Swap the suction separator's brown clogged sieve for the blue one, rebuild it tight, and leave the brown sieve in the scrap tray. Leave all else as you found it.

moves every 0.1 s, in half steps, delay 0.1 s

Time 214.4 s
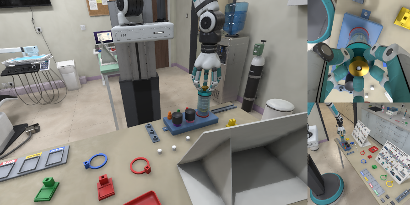C529 R548574405499600500479500402036t500474647i525492647m515521646r484521646l475492647e510427447

R497498503500398500500
R498498500500398500500
R498498500500398500500
R498498500500398500500
R498498502500398500500
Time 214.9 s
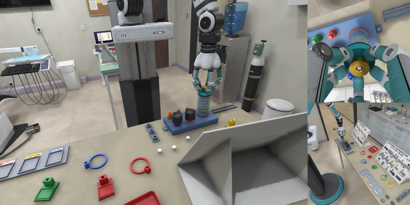C529 R548574405500600500569500428036t500473647i525492647m515521646r484521646l475492647e510426447

R497498503500398500500
R497498503500398500500
R498498502500398500500
R498498502500398500500
R498498500500398500500
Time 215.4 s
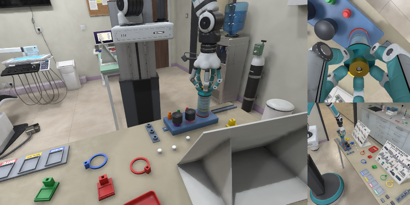C529 R548574405500600500599500517036t500473647i525492647m515521646r484521646l475492647e510426447

R496496501500398500500
R497498503500398500500
R498498502500398500500
R498498502500398500500
R498498500500398498500
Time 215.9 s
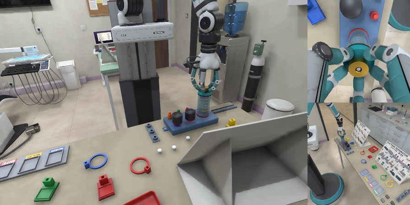C529 R548574405500600500541500591036t500473647i525492647m515521646r484521646l475492647e510426447

R496498501500414498500
R497498503500454500500
hold
hold
R498498500500500500500t500501500i499500500l502500500
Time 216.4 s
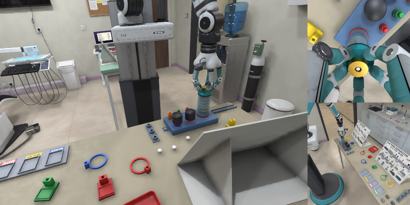C529 R548574405500600500493500600036t500473647i525492647m515521646r484521646l475492647e510426447

Rt500504500i496501500m498497500r502497500l505501500
Rt500505500i495502500
R497496503t500505500m498496500r503497500l504501500
Rt500501500i498501499m499499500r501499500l503501499
R497498503500508500500t500503498i494502497m497495497r503496497l507503496
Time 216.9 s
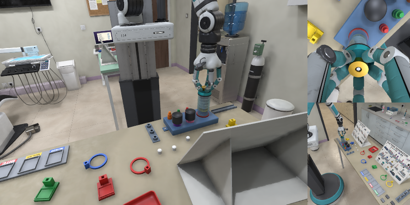C529 R548574405500600501492499600029t500478647i520494647m513518646r487518646l479493647e509426447

R498498502500546500500t500505497i492502496m496494496r504494496l509503495
R498498502500584500500t500506497i492503496m495493496r505493496l511503495
R496496501498602500500t500506497i491504495m494493496r505493496l512503494
R496496501498604500500t500507496i488505493m492492494r506491495l514503493
R498496502500604498500t500508496i487504493m492490494r507489494l515503492
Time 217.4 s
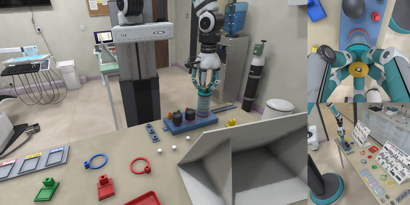C529 R548574405500600500553500585025t500480645i519494646m513517645r488517645l480494646e510426447

R498496500500604498500
R498496500500604500500
R498496500500604500500i488505493
R498496500500604500500r506490494
R496496501500604500500
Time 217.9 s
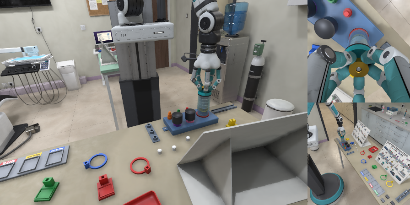C529 R548575405500600500600500502025t500480645i519494645m513516645r488517645l480494646e510426447

R496496501500604500500
R496496501500604500500
R496496501500604500500i487505493m491491493
R496496501500604500500
R496496501500604500500
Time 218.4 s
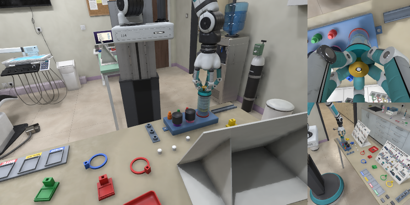C529 R548575405500600500557500418025t500480645i519494645m513516645r488517645l480494646e510427447

R496496501500604500500
R496496501500604500500
R496496501500602500500
R496496501500602500500
R496496501500604500500
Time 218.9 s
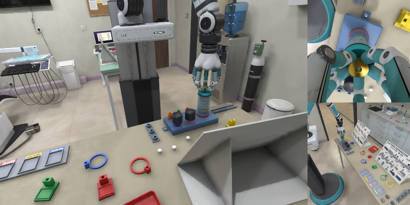C529 R548575405500600500463500407025t500480645i519494645m512516645r488517645l480494646e510427447

R496496501500604500500
R496496501500604500500
R496496501500604500500
R497496503498604500500
R497496503498604500500m492491494l515502492
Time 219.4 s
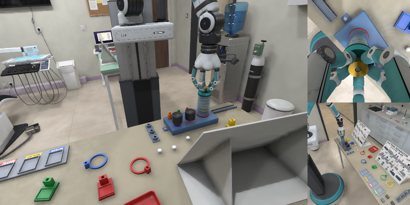C529 R548575405500600501402500480025t500480645i518494645m512516645r488516645l480494646e510427446

R497496503500604500500
R497496503500602500500
R497496503500568500500
R497496503500526500500
Rt500506497i489505494m493493496r505492496l514503493
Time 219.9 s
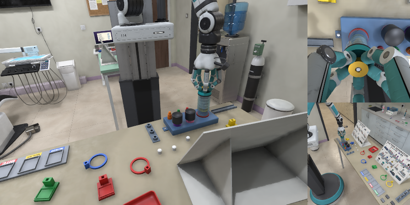C529 R548575405500600500417500556025t500480645i518494645m512516645r488516645l480493646e510427447

Ri490504494m494494496r505494496l512502494
Rt500505498i491504495m495494497r504494497l511502495
Rt500502499i496502498m498497499r502497499l505501498
R497496503500498500500t500500499i500499500m500500499r500500499l500500499
Rt500499500m500500499r500501500l499500500
R498496502500494500500i501500500m500501500
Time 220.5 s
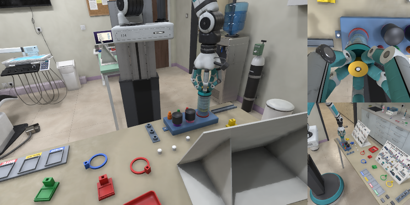C529 R548575405500600500417500556027t500478646i520493646m513517645r487517645l479492646e510427447

R498498500500462500500m501501500r500501500
R498498500500424500500t500498500i502500500m501502500r499502500l498500500
R497498503500402500500
R498498502500396500500m500501500
R498498500500394500500r500499500
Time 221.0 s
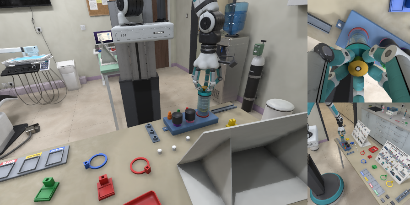C529 R548575405499600500400499500031t500476646i522493646m513519645r486519645l477492647e510427447

R498498500500394500500i502499500m501500501r500500501l499499500
R497498503500394500500t500499500m502501501r499501501
R497498503500394500500i502499500m502502501r499502501l499500500
R498498502502394500500t500498501l499500500
R498498500502394500500i501500500r499502500l499500500
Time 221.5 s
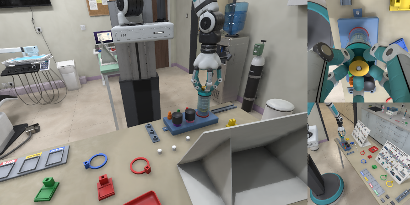C529 R548575405499600500447499415034t500475646i524492646m515520646r485520646l476492647e510427447

R498498500500396500500
R498496502500398498500
R498496502500398498500
R496498501500398500500
R496498501500398500500
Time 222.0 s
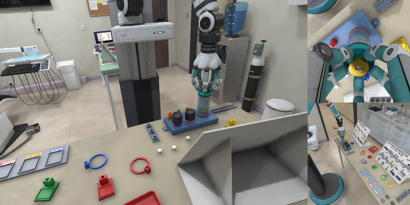C529 R548574405500600500541500409037t500473647i525492646m515521646r484521646l475492647e510426447

R498498502500400500500
R498498502500400500500
R498498502500398500500
R496498501500398500500
R496498501500400500500
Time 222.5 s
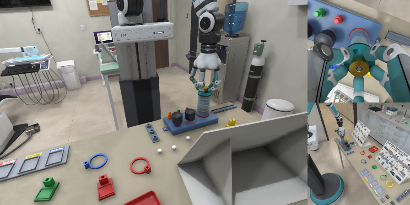C529 R548575405500600500598500482037t500473647i525492646m515521646r484521646l475492647e510427447

R498498502500400500500
R498498502500398500500
R498498502500398498500
R497498503500400498500
R496498501498400500500
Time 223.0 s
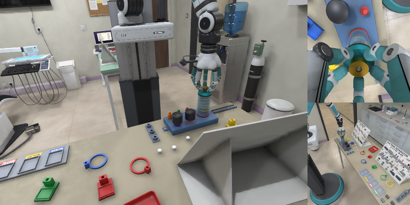C529 R548575405501600500571499571037t500473647i525492646m515521646r484521646l475492647e510427447

R498498500498398500500
R498498502500398500500
R498498502500400500500
R497498503500400500500
R497498503500418500500
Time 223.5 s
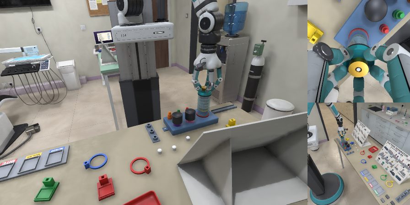C529 R548575405500600500482500598037t500473647i525492646m515521646r484521646l475492647e510427447

R498496500500458500500
R498496500
hold
hold
Rt500504500i498500501m498498501r501498501l503501500
Rt500506500i496501501m497497501r503497501l505502500
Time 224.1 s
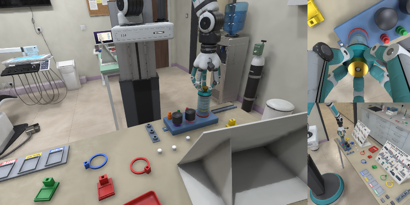C529 R548574405500600500456500590037t500473647i525492646m515521646r484521646l475492647e510427447

R498498502500502498500i496501500m497496500r503496500l505502500
Rt500503499i497501499m498497499r502497499l503501499
R497498503500502500500t500506497i492503496m495493496r505493496l508503496
R496498501500508500500t500507497i492503496m495493496r505493496l508503496
R496498501500544500500m495493496l508503496
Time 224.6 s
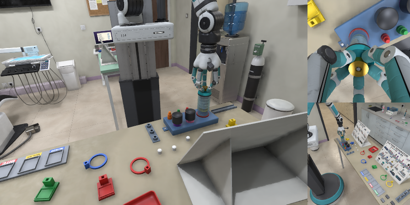C529 R548575405500600500457500590027t500479647i520493646m513517647r487517646l479493646e510426447

R497498503500582500500t500506497l509502496
R497498503500598500500m495493496r504493496
R497498503500602500500t500506497i493502497m494493496r505493496l510501496
R498498502500602500500t500507496i492503496m493492495r505492495l511502495
R498496500500602500500t500508496i491503495m493491494r506491495l512502494
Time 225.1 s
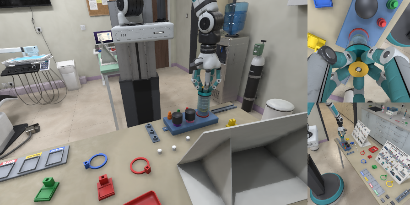C529 R548575405500600500526500596025t500480646i519494646m512517646r488517646l480494646e510427447

R496496501500602500500
R498498500500600500500t500509496i489504494m492490493r507490494l513503493
R498496500500600500500m491489493r507489493
R498496500500602500500
R498496500500602500500
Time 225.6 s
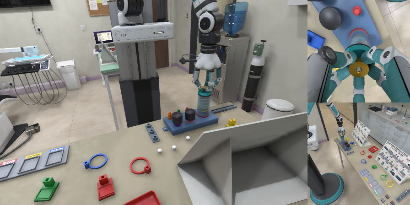C529 R548575405500600500594500534025t500480646i519494645m512517646r488517646l480494646e510427447

R496496501500602500500m492490494r506490495l513502494
R496496501500602500500
R496496501500602500500t500508496i490503495l512501494
R498496500498600500500
R496496501498600500500t500507496i491503495m492491494r505491495l510501495
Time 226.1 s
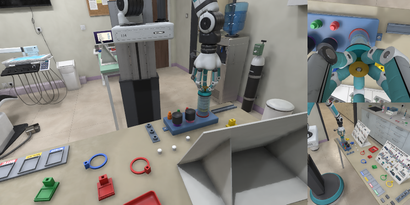C529 R548575405500600500581500441025t500480646i519494645m512517646r488517646l481494646e510427447

R496496501500602498500m493492495
R496496501500602498500r504492496
R496496501500602500500t500508496i490504495m492491494r505491495l511501495
R496496501500602500500t500510495i488505493m490490493r506489494l513502493
R496496501500602500500i487506493m490489493
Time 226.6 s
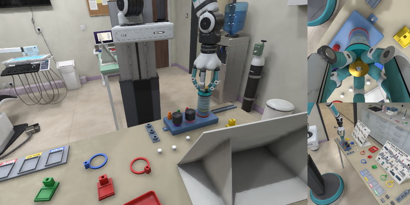C529 R548575405500600500498500400025t500480646i519493646m513516646r489517646l481494646e510427447

R496496501500604500500m490490493r505489494
R496496501500606500500
R496496501500606500500
R496496501500606500500
R496496501500608500500
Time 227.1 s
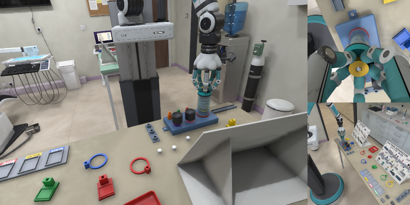C529 R548575405500600501415500447024t500480646i519492645m513516646r489517646l481494646e510427446

R496496501498608500500i488508493r503488494l514500493
R496496501498606500500
R496496501500606500500
R496496501500580500500i489510493m488493493l514499493
R496496501500536500500
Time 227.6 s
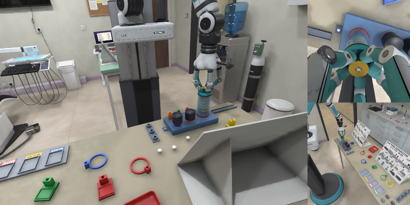C529 R548575405500600500410500543024t500480646i518491645m513515646r490517646l481494646e510427446

R496496501500510500500i491512493m488494494r501486494
hold
Rt500509495i490510494m490493494r502487494l513500494
Rt500504498i495505497m494497497r501494497l507499497
Rt500499500i500499500m500499500r500499500l501500500
R497494503500500500500m500501500r499500500l499500500
R497494503500498500500i501501500m500501500r499500500
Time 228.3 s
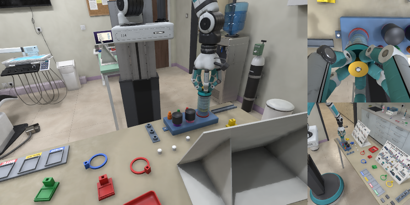C529 R548575405500600501418500557026t500478646i518490645m514515646r490519646l479494646e510427446

R497478503t500500499i501501500m500501500r499501500l500500499
R495448503500502500500t500499500i502501500m501501500l499499500
R480432521t500495500i505499500m503504500r497504500l495498500
R457432546t500491500i510499500m505508500r494507500l491497500
R439436567t500489500i512498500m506511500r491509500l489496500
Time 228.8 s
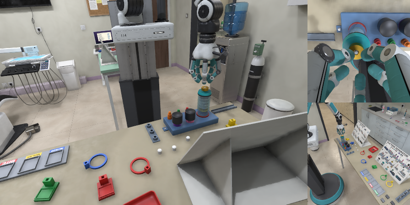C529 R545564408500600501418500557033t500475646i522490646m516518646r488521646l476492646e505420451

R426438580500500500500t500488501i513498501m507512501r491509501l488496501
R429446575t500489501i513497501m507511501r491510501l488496501
R442456562t500489500i513497501m507510500r492510500l489496500
R464472539t500490500i511497501m506509500r493508500l490497500
R483488516i506498500r496505500
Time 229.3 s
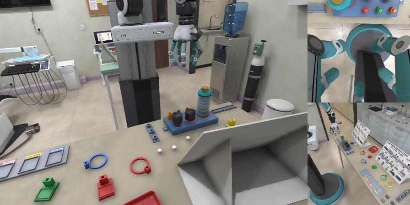C529 R528550427501600500418501557070t500457647i541486647m525534647r475535647l459487647e489405469

Rt500497500i503499500
hold
hold
hold
hold
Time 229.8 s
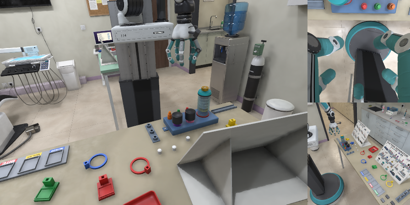C529 R528549427500600501418500557079t500452647i545485647m528538647r472538647l454485647e487404471

hold
hold
hold
hold
hold
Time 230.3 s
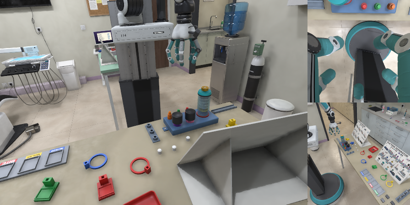C529 R528549427500600501418500557079t500452647i545485647m528538647r472538647l454485647e487404471

done
